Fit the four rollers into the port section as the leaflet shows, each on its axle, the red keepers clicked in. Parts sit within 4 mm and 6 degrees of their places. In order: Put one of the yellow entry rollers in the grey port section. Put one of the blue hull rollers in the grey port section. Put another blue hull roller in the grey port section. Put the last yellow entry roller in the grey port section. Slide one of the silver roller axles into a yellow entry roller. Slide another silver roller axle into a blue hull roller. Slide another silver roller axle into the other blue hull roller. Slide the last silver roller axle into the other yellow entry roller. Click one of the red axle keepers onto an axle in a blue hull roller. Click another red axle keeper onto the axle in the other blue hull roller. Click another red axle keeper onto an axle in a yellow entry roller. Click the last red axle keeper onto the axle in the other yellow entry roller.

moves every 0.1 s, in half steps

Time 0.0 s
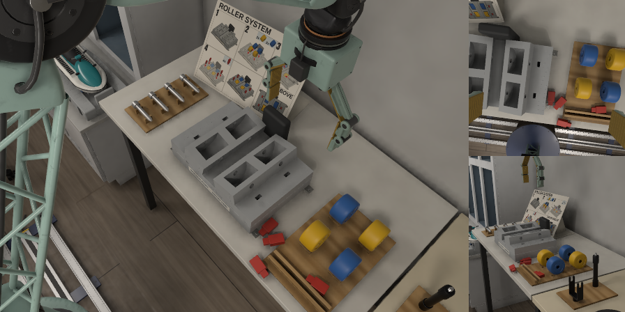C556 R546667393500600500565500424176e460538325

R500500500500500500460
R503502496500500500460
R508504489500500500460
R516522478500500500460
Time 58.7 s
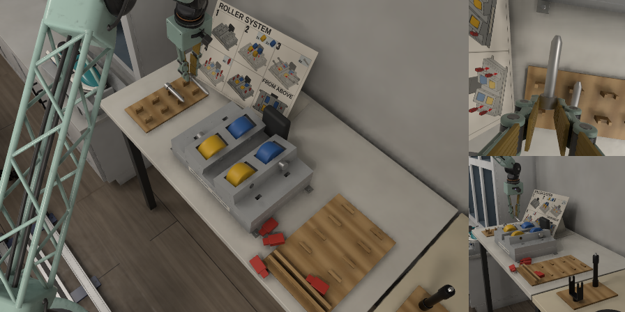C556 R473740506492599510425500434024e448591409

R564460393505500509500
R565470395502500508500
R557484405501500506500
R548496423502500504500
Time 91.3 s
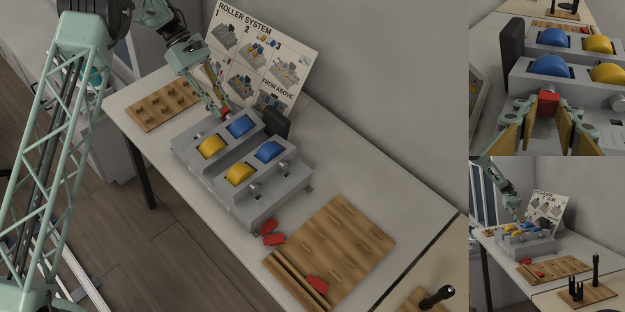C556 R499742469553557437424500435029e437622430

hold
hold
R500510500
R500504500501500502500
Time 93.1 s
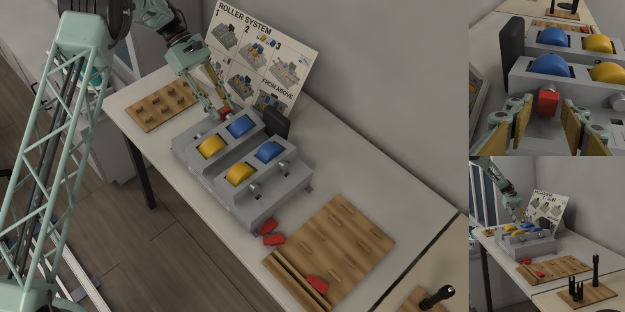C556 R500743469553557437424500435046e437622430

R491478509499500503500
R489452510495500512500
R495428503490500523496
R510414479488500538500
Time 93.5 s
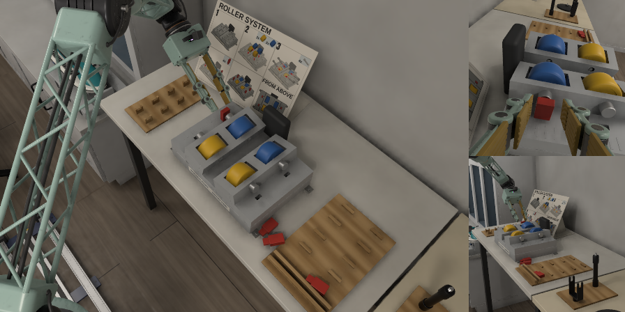C556 R498733470549559435425490435045e437618428

R525414451486500548500
R543428422487500554500
R555446402489500557500
R564466388494498559500
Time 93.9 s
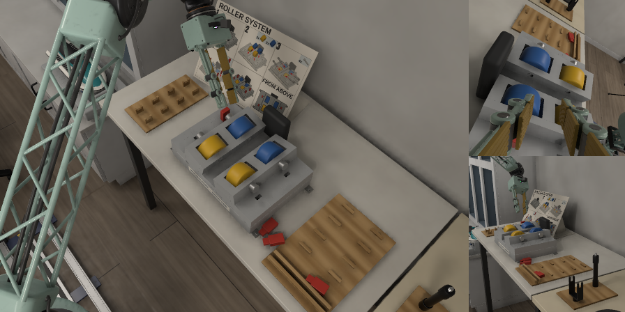C556 R506717455526567431437458435042e452602416

R567482385499498559500
R568494382502498557500
R568506382506496555500
R568512382513496552500
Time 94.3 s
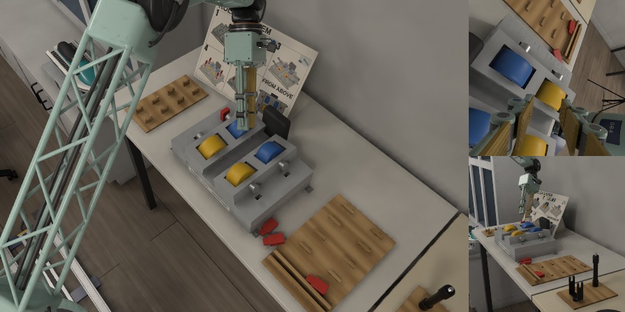C556 R520716430499574433462438432042e472591399

R566518383517496550500
R564524384522494547500
R563532387526494545500
R561536388530494541500
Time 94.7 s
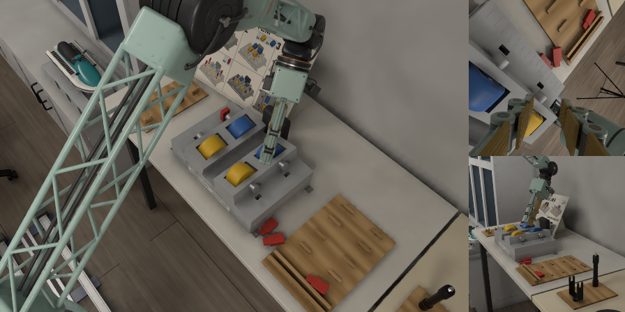C556 R534721405474579444489440421042e493586380

R560544388532494535500
R554552391534492532500
R551562397537492528500
R544570406538494521500
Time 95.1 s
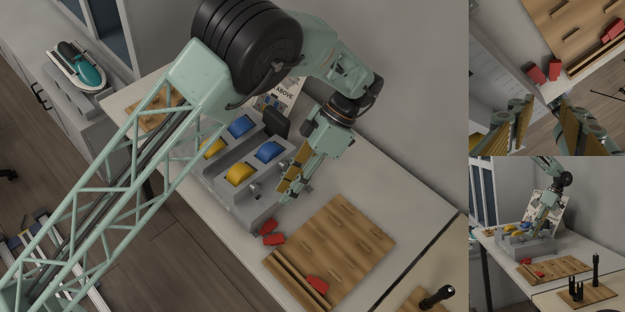C556 R546733381455581463507462408042e512587360

R533574416538494517500
R518572439531494511500
R506564463524496508500
R500546482517498502500
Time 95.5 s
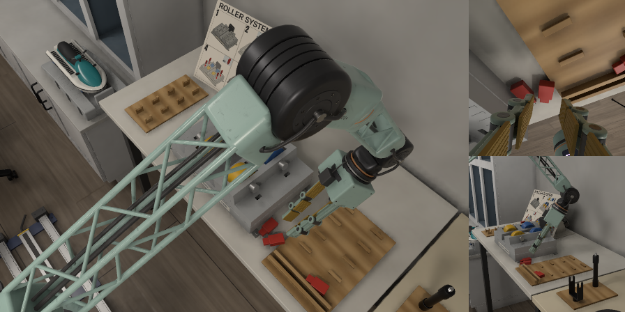C556 R551748367445582481513486402042e526593346

R499528489511498499500
R498512496
R499504498
hold
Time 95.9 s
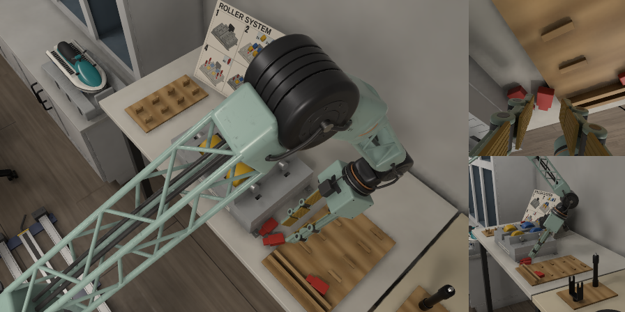C556 R550752366445582485514491401042e528593344

hold
R497506499
R493512499
R486524498502500499500
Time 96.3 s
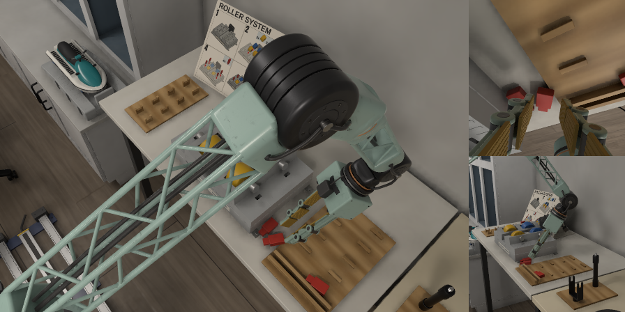C556 R550753366446583485514491401042e528594344

R480532497
R479532495
R485524497
R490514498
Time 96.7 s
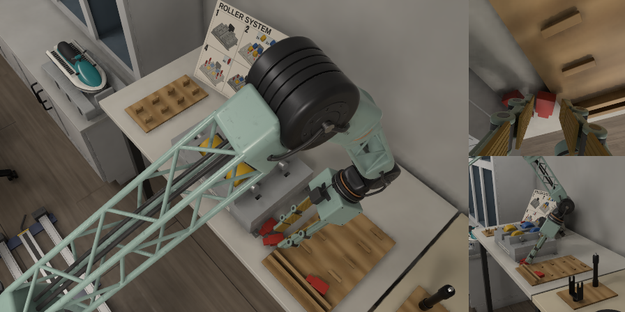C556 R546760365446583485514491401042e529596345

R496508500
R497504499
hold
R500500500
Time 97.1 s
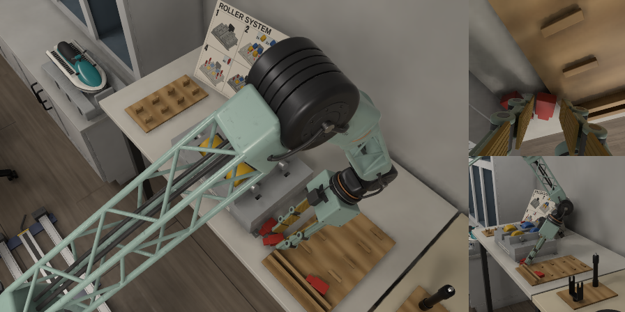C556 R545761365446583485514492401042e529596345

R500500500500498500477
hold
R500500500500500500500
R500500500
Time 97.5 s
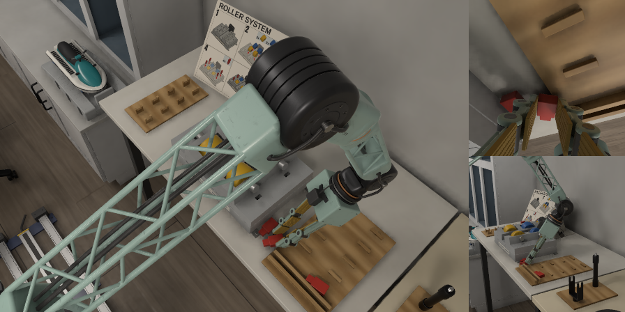C556 R545761365446583485515492401029e529596345

hold
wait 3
R503490501
R506478504503498501500
R508464507515486503500
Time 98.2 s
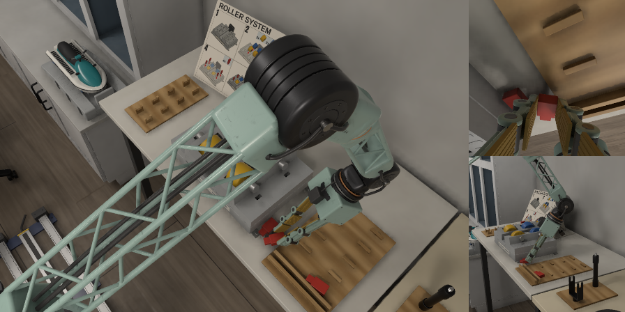C556 R546758365446583486517494402029e528594345

R511456512531474509500
R512454519544464511500
R513456525551458512500
R511458530556456512500
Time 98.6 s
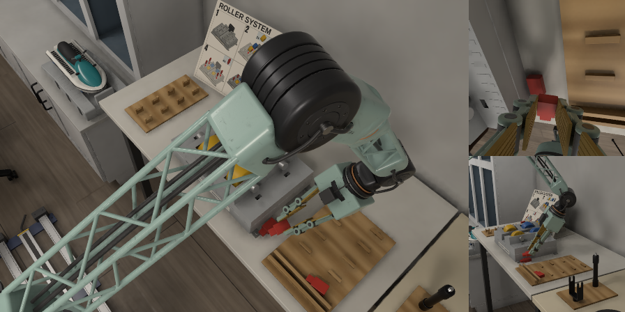C556 R548748370443582497544527414029e526589340

R511460535558456508500
R511464539561456505500
R510464542564454501500
R512468545563454497500
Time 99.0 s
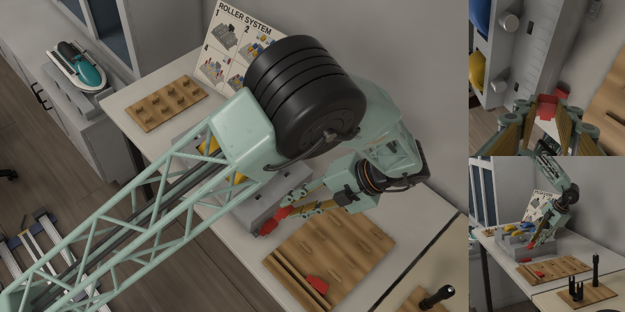C556 R551740379440579512568558456029e527587336

R512468545564456494500
R511470548565458491500
R511472548565460487500
R510476551563460483500
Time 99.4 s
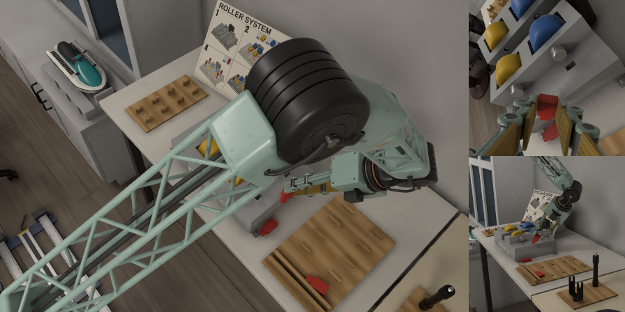C556 R553733389440575528579560510029e527587333

R510480551564460480500
R510488554562462477500
R507494553561466475500
R502502548559470474500
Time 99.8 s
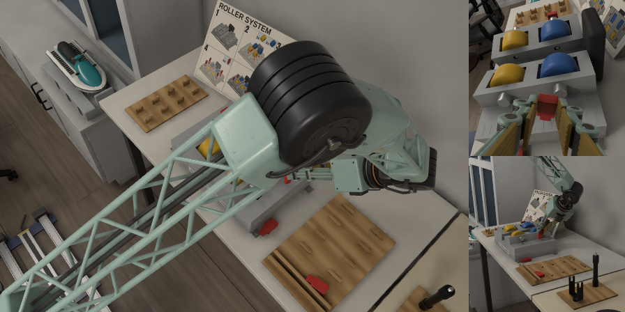C556 R555731401442569543577530556029e528587333

R500514540552472473500
R499516528539480480500
R497514513523490488500
R497508504511496495500
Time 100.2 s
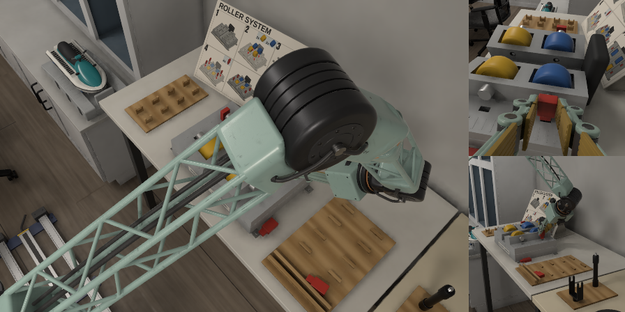C556 R555733405444565551571506570029e530590333

hold
R500502500499500498500
hold
hold
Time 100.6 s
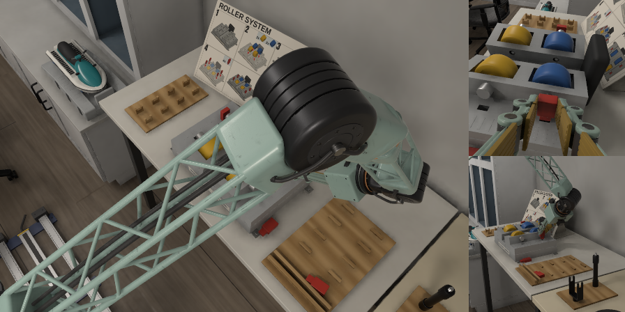C556 R555734406445565552571504570029e530590332

R500502500
R500506500501500502500
R500510500
R500514500
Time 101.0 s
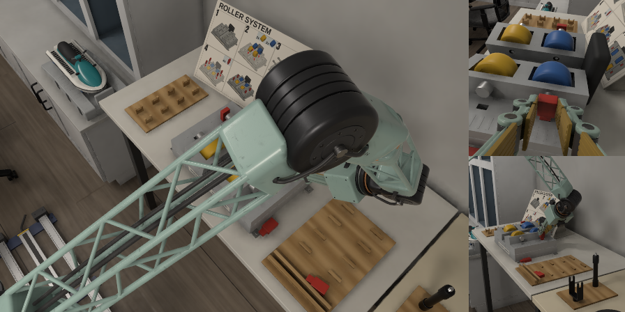C556 R554735406444564552571504570029e531591333

R500516500502500499500
R500522500
R502524499499500498500
R502522499496500497500
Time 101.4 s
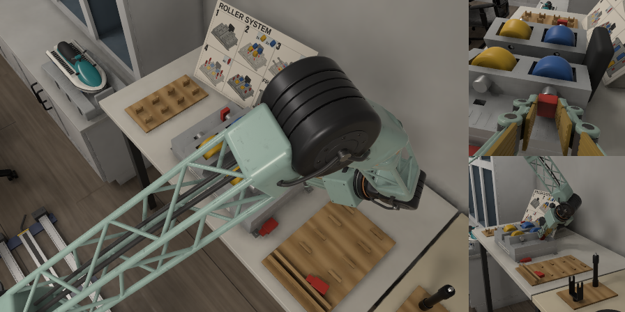C556 R554740406444564553571504570029e533594333

R502518499
R502516499496500497500
R502516499
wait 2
R500510500
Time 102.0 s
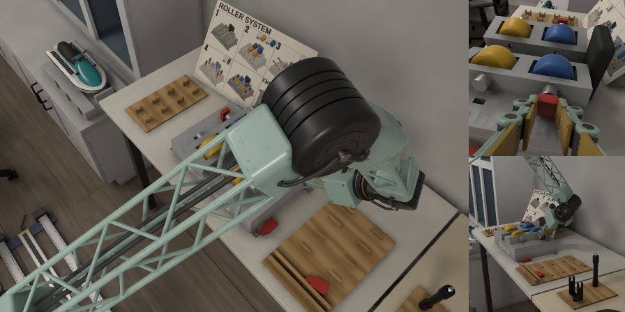C556 R554740406444564553571504570029e533594333

R500506500499500498500
R500502500
R500498500500500500500
hold
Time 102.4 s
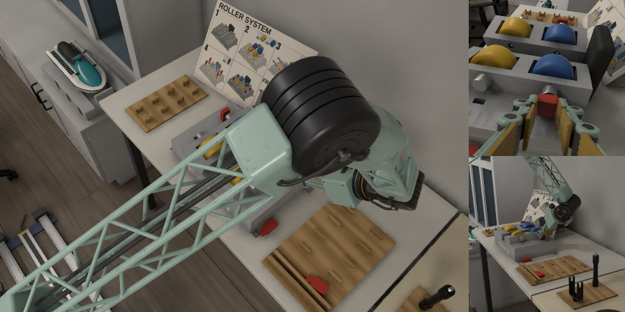C556 R554740406445564553571503570029e533593333

hold
R502500499500500500517
R500502500
hold
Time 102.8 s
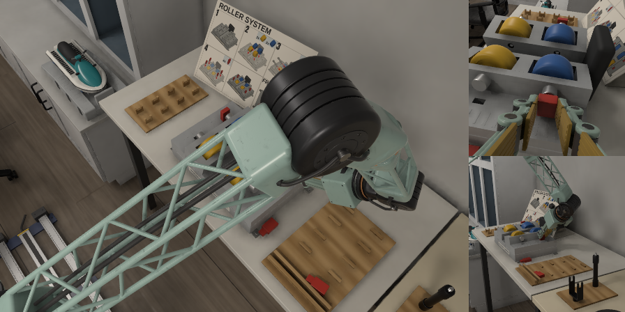C556 R554740406445564553571503570031e533593333

R500502500
hold
hold
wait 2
R504490495
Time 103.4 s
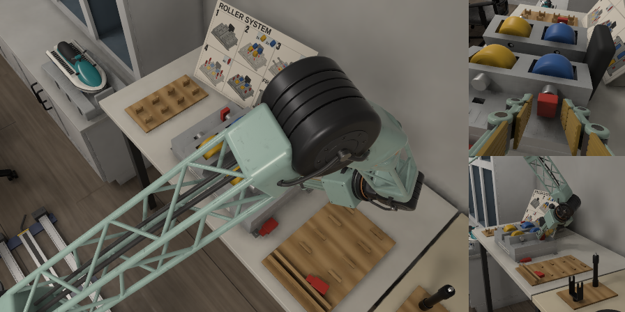C556 R554740406445564553571503570046e533594333

R510480488498500501500
R508468471490500494500
R501468454480502488530
R479476432469504480500
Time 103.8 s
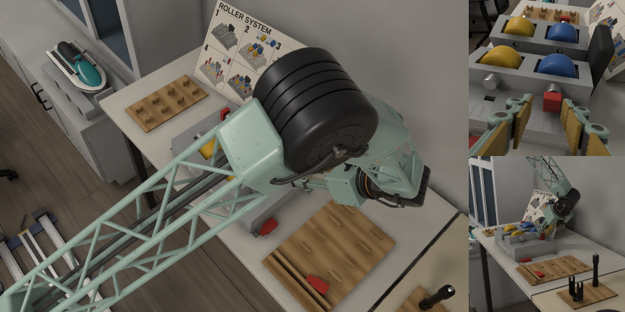C556 R556736401447568551572504570046e528586330

R464498417460502471500
R447516410458500463500
R441536407457500457500
R443556415463498458500
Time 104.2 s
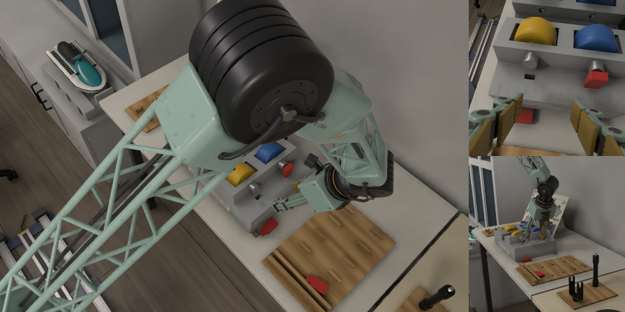C556 R547737383466588533575505566076e509566328

R452568437471496465500
R469566462479496477500
R482546482487496489500
R490526494
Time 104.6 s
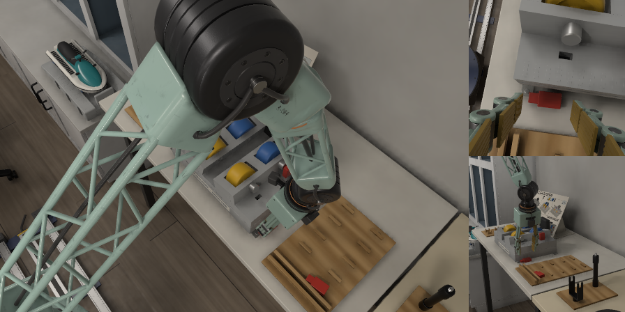C556 R538751371486597518575498566076e503563332

hold
hold
hold
hold
